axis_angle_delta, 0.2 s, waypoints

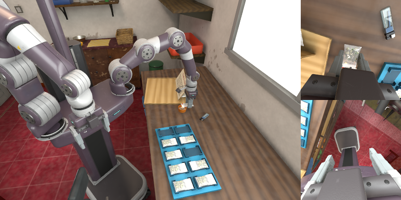R 262 -98 324, 0 0 -100, 0 -100 0, 94. L 256 566 62, 0 -1 -100, 77 -64 0, 38. Base. Camera 696 -228 785, -57 55 -61, 72 69 -4

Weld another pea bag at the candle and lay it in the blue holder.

right position: 0.0 0.0 0.0; rotation: 0.94 -0.35 0.00 0.1
left position: 0.9 -0.8 0.0; rotation: -0.08 -0.95 0.31 0.1; gripper: 3.2
